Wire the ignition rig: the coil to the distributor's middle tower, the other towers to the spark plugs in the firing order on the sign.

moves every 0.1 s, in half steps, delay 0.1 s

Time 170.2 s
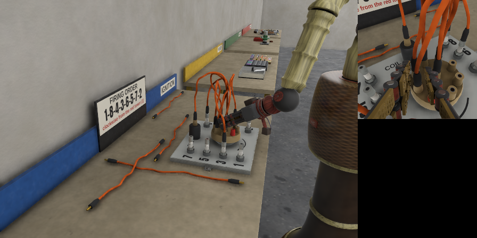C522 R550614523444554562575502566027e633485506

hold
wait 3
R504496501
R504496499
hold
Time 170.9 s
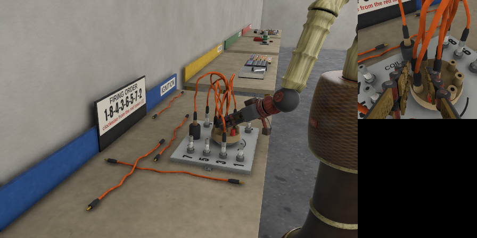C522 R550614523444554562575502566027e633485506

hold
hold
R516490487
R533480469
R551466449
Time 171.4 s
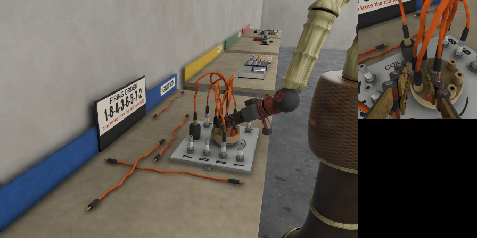C522 R551614522444554562575502566027e634485505

R558452444497500496500
R546424462487500488500
R525398493477498478500
R505382524469498469500
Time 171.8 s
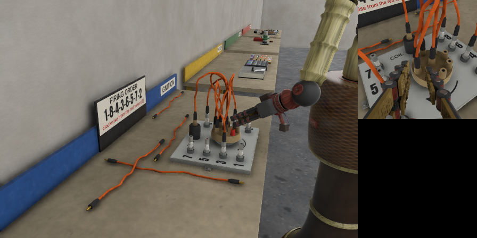C522 R561604511445558560575502567027e643475503

R494380542467500466500
R485380546466500464500
R484384544466498464500
R481386547467496466500
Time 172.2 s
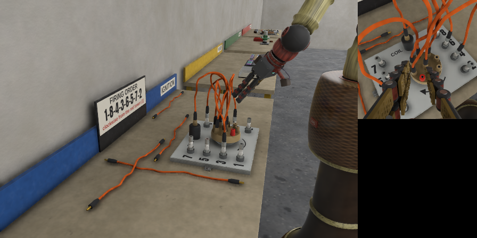C522 R561581518460581543573501568027e653449521

R480392555469492465500
R475406568473486467500
R471422579475478468500
R462446593480466471500
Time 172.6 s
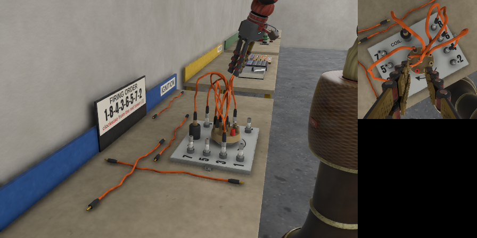C522 R557559528479595521569499573027e656434532

R454470605485454474500
R451498612492448479500
R451516612495444487500
R454530607498440490500
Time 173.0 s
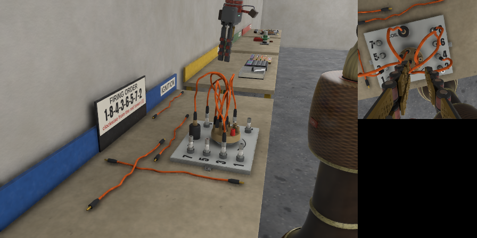C522 R548553548494600505544498590027e644434540

R456534607499440494500
R457540602501440494500
R454546599501440496500
R455556591503440495500
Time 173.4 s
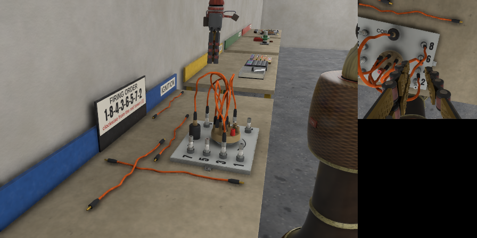C522 R538560570499600501502499600027e629441550

R456566584503440495500
R458574576505440495500
R462582567505440495500
R465590558505440497500
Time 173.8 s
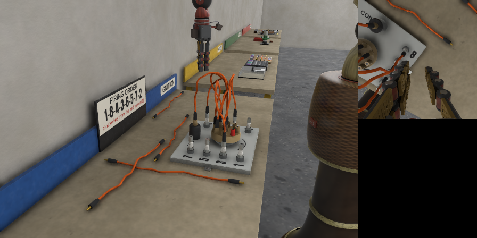C522 R528574589504600502460500592027e614454560

R465596550506438499500
R468602545508438498500
R468604543508440498500
R467606541508442498500
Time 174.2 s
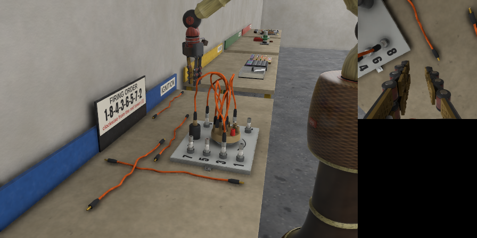C522 R521594600506600506425500566027e602470566

R469606541508442498500
R478598533506454499500
R488584523504472501500
R494564511502486502500
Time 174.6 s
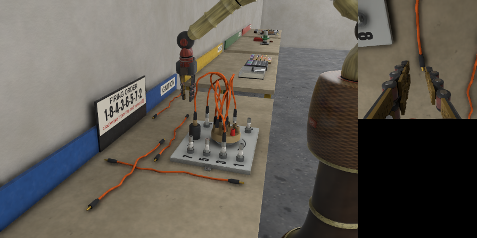C522 R515616609505599512406501533027e593489571

R501544506502494502500
R500522502
R502506498
hold
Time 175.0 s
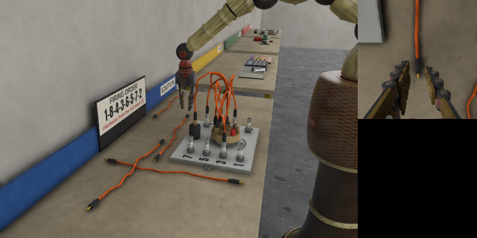C522 R514627612505599513404501527027e591497573

R504496497
hold
hold
hold
R503496493
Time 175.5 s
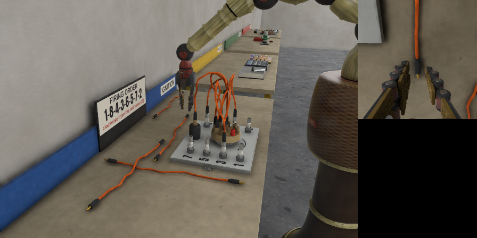C522 R514628612504599513404500527027e591497572

hold
hold
hold
R502512502
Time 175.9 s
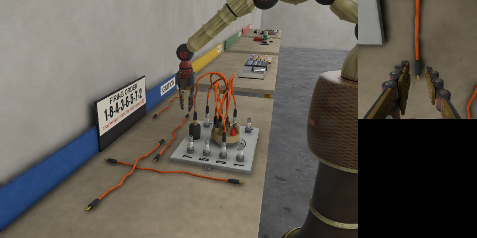C522 R514628611504599513404500527027e591497572

R503528504500498502500
R505544503
R503544505
R505536503500498500500
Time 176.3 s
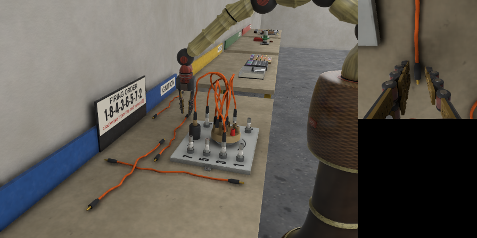C522 R514635612503599513403500526027e590501573

R502524502
R502510500
hold
R502494498502500502500
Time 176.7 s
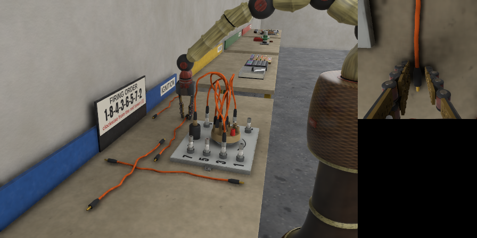C522 R514640613504599513403500525027e589506574

R504496497
hold
R502496500500500500473
hold
